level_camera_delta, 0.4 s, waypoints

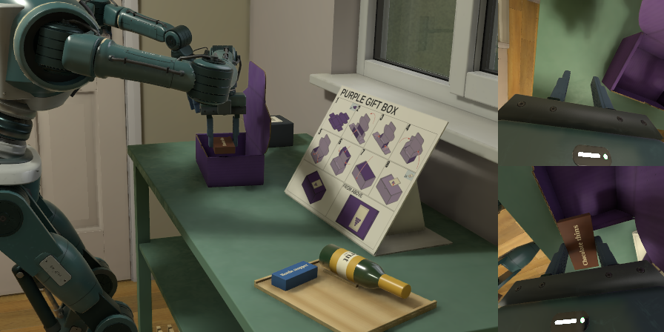R -58 459 1765, 1 100 -1, 99 -1 13, 50. L -149 442 2099, 23 97 9, 35 1 -94, 40. Base. Camera 581, 0 28 96, 100 -2 0

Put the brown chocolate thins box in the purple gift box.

R500507580501494500497 L500500500
